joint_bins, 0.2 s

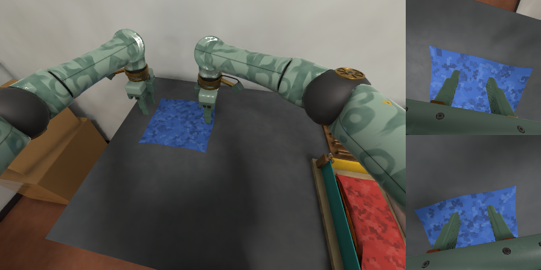R joints 92 2 -91 51 118 -103 3, 591 -22 88, -2 -1 -100, -98 20 2, 46. L joints 85 21 -75 55 110 -111 -33, 631 196 89, -1 0 -100, 98 -19 -1, 46. Torso joints 289. Base. Head 0 52. Camera 161 0 518, 62 0 -79, 0 -100 0

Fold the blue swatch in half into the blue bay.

120 119 130 104 118 136 107 107 123 118 130 105 117 140 111 106 128 128 128 128 128 128
